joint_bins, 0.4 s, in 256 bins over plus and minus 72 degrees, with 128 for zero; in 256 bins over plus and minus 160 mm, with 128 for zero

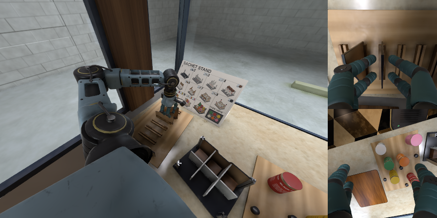R joints 9 121 16 117 -51 96 121, 343 -328 334, 0 0 -100, 0 100 0, 112, tips 19 -66 131, 19 66 131, -19 66 131, -19 -66 131. L joints 68 93 -75 118 -92 84 -136, 372 408 100, -1 0 -100, -95 -33 0, 20, tips 19 18 131, 19 -19 131, -19 -19 131, -19 19 131. Torso joints 624. Base. Head 55 45. Camera 99 67 567, 40 58 -71, 82 -57 0

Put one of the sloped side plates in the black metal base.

128 128 128 128 128 128 128 255 128 128 128 128 128 128 128 128 128 128 128 128 127 128 127 128 127 126 128 12 128 123 128 128 132 128 128 132 128 128 124 128 128 128 128 128 128 128
